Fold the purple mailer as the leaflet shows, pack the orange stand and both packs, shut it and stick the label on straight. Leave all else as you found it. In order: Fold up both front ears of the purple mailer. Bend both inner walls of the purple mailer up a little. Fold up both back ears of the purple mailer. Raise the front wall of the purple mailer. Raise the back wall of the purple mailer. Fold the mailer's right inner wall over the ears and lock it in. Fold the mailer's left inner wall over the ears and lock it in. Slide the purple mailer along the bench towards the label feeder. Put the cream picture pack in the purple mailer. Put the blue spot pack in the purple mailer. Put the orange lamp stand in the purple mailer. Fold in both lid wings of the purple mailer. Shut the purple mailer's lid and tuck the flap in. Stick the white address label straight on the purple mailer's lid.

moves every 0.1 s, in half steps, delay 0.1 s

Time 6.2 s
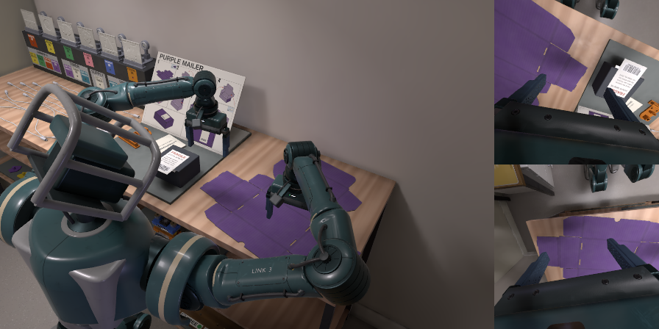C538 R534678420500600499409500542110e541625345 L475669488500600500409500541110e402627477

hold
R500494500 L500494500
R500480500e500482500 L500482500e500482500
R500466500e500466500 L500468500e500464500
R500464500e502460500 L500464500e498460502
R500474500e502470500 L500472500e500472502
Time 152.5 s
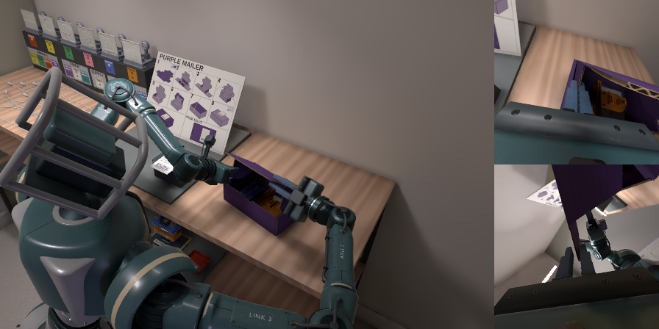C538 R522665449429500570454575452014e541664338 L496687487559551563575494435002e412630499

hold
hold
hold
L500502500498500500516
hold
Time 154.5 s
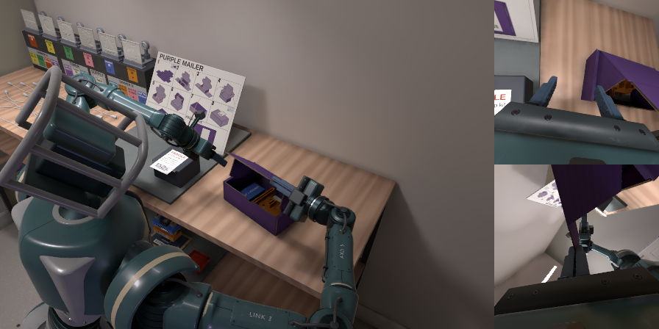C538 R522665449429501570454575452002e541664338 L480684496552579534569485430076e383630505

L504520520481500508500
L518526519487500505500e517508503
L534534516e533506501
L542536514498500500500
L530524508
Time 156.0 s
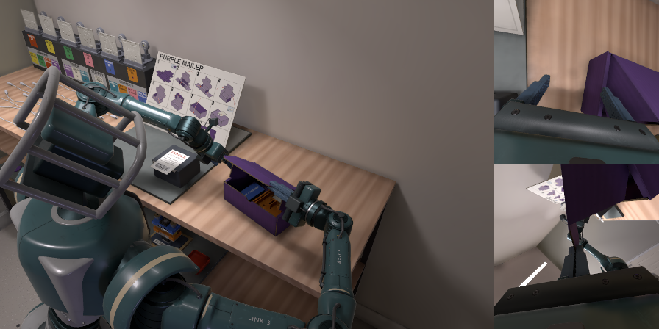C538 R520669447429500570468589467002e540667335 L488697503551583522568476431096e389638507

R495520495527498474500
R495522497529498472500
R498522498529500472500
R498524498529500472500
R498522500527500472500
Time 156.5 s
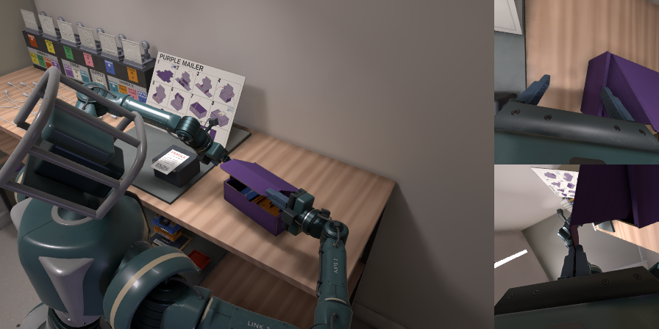C538 R518674445429500570492599492002e539671334 L488697503552583521568475431096e389638507

R500522500527500474500
R500522500527498472500e498508500
R500522502529498472500e498508502
R503520504527498472500
R503518505527498472500
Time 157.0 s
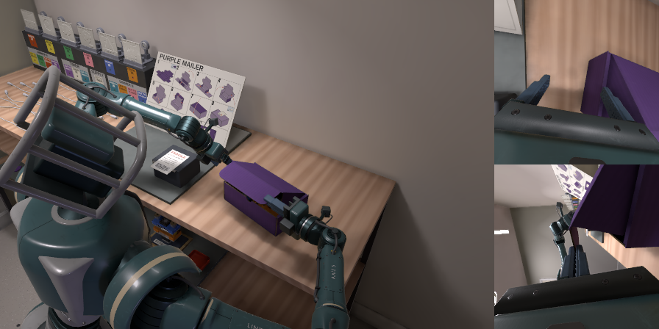C538 R518680445429500570516597517002e539674333 L488697503552583521568475431096e389638507

R506516507527500472500
R506516507529500472500
R506516507529500472500
R506514509527500472500
R508514509527500472500
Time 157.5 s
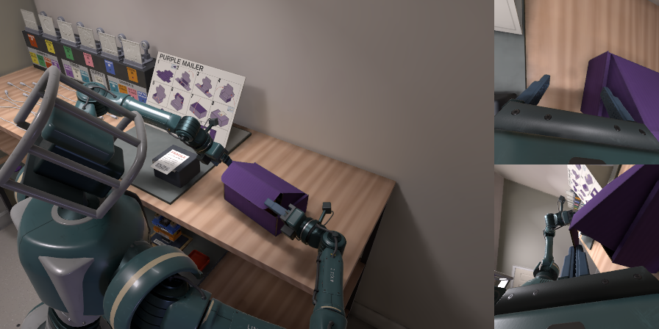C538 R519683446429500570539583540002e538678335 L489697503552583521568475431096e389638507

R508512511527500472500
R508512511527500472500
R508512511527500472500
R508512511525500474516
R506508507517498482500
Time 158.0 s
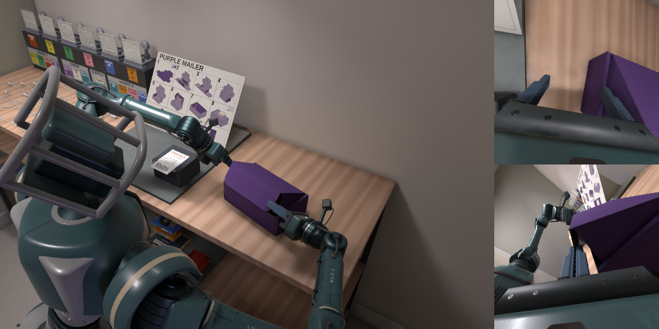C538 R521686448429500570557559558005e537682338 L489697503552583521568475431096e389638507

hold
hold
R503504504496502503500
R506496499488502511500
R513486493480500520500
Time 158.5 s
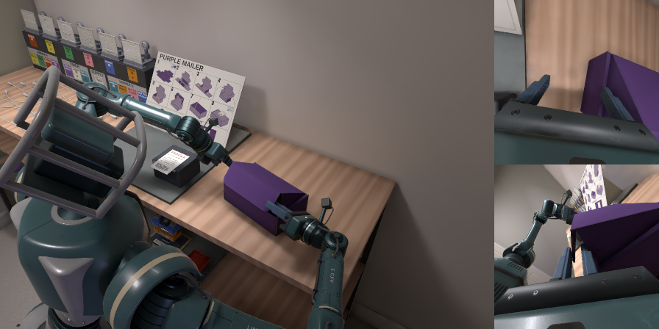C538 R521686447428500570557559558018e537682338 L489697503552583521568475431097e389638507

R532478477475500526500
R546476464474500524500
R536484474483502516500
R514494491e503486493
R502502502
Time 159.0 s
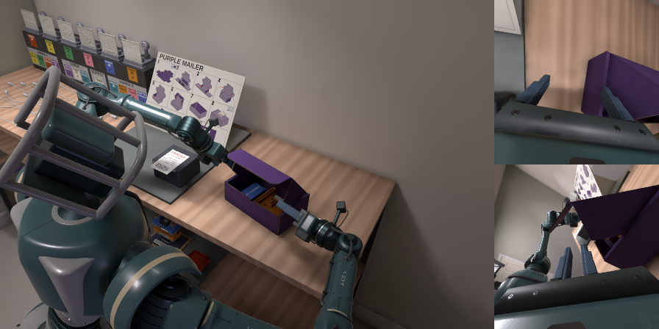C538 R528681442429500570546575547018e538677334 L489697502552583521568475431097e389638507

hold
R500500502500498498540
R500482500495494487540
R502462500492492473540
R504452499491490465540
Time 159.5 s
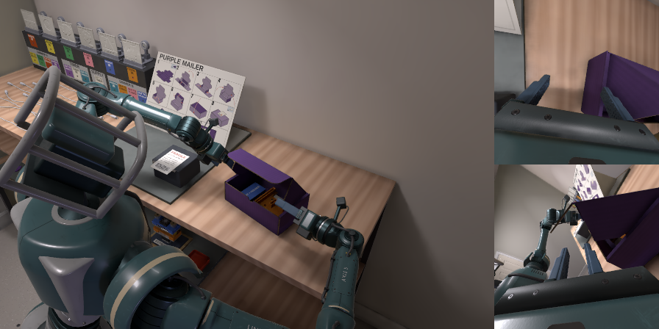C538 R527677441427509568552572547038e539673335 L489697502552583521568475431097e389638507

R504454497489488466534
R504454497489488466500
R504454499489490466500
R502458502489490466500
R499464506489490466500
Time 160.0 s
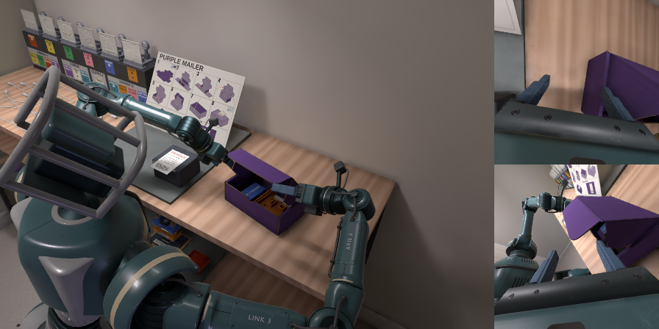C538 R528664441428539558568556547072e542662341 L489697502552583521568475431097e389638507

R491476518489488466500
R488488529489488466500
R485496536491488465500
R483498538491490465500
R483498538489490467500
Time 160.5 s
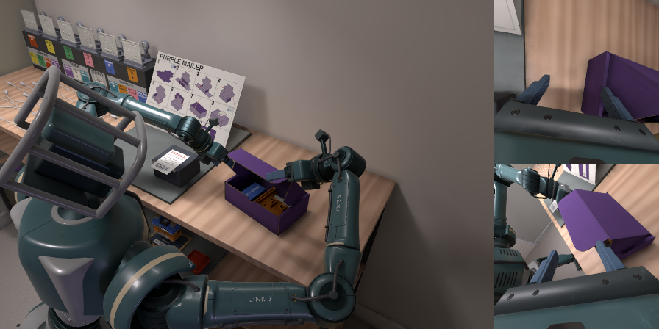C538 R524660447440566546579536550072e543652354 L489697502552583521568475431097e389638507

R483498538489490467500
R484498540489488466500e487452556
R484496540491488465500
R486496540491490465500
R488498539489490466500
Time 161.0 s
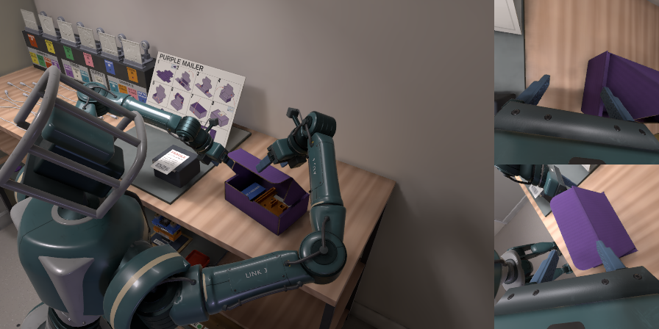C538 R519659457460585534581516556072e539641369 L489697502552583521568475431097e389638507

R486496540489490466500
R485496538489490466500
R485496538491488465500
R488496539491488465500
R485504538489490466500
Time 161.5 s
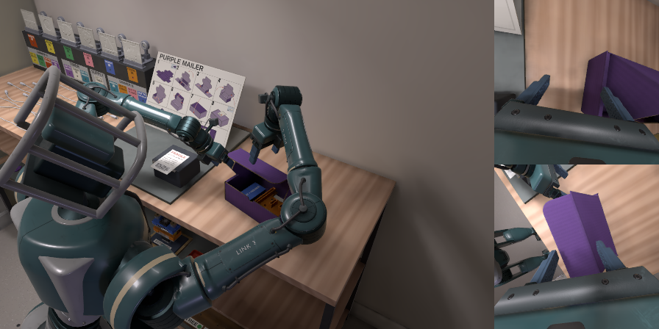C538 R515657467487597522577495564072e530630385 L489697502552583521568475431097e389638507

R484514534489490466500
R486524529491490465500
R487528525492490469500
R491520516494492481500
R497510507
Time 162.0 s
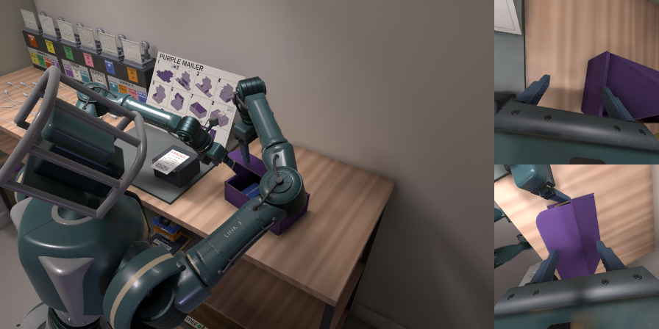C538 R511661473513598514568481571072e522626395 L489697503552583521568475431097e389638507

hold
hold
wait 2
R505504503
hold
R505504503
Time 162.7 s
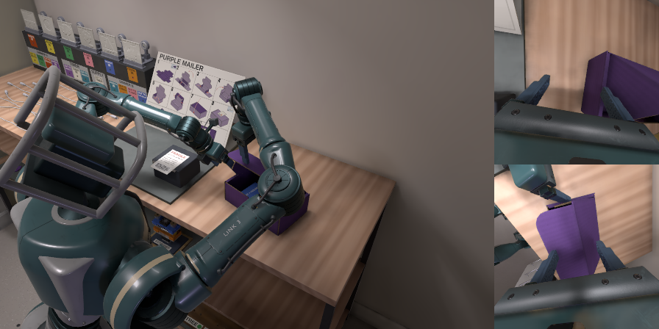C538 R511662473513598514567481571072e522626395 L489697502552583521568475431097e389638507

hold
hold
R493518493502500498500
R483532485503500495500
R483540485505500495500
R488540490505500495500
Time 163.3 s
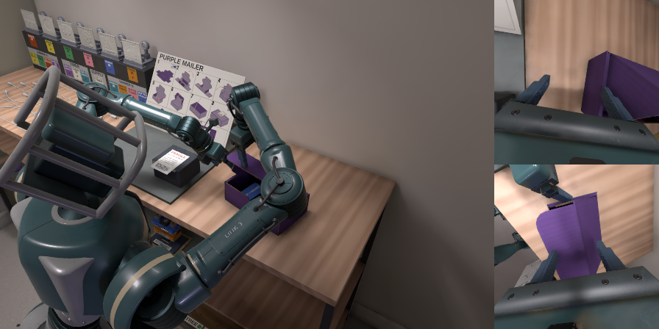C538 R509666471516597516567478571072e525628392 L489697502552583521568475431097e389638507

R495542497505500495500
R500542502505500497500
R507542507505502497500
R510542510503500495500
R513540514500500498500
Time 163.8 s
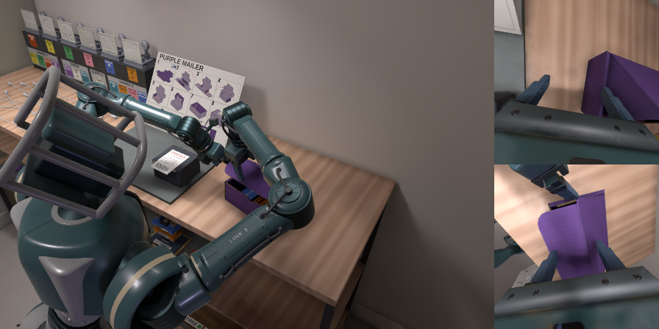C538 R508676471520596521566471569073e528632391 L489697502552583521568475431097e389638507

R516536517496500503500
R518532519495500505500
R520530520493500507500
R520526520493500506500
R520522520495500505500
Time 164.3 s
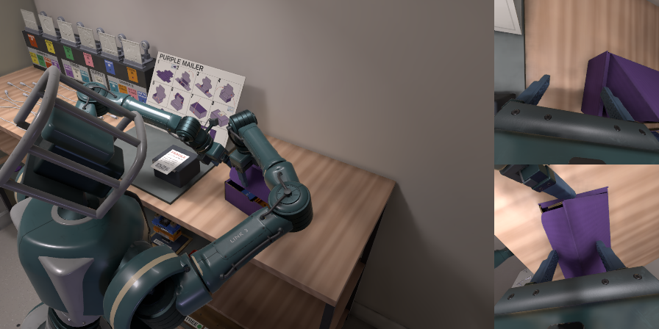C538 R512684474516597517567477571073e527637395 L489697502552583521568475431097e389638507

R515516513
R507508507
hold
hold
R497516496505500495500
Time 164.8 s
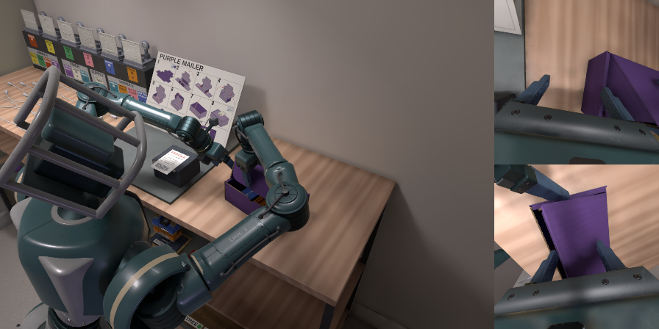C538 R513686476514598515567479571073e526638396 L489697502552583521568475431097e389638507

R492528489509500492516
R487528486498500500500
R487520486483500516500
R489512488474500524500
R487510486473500526497
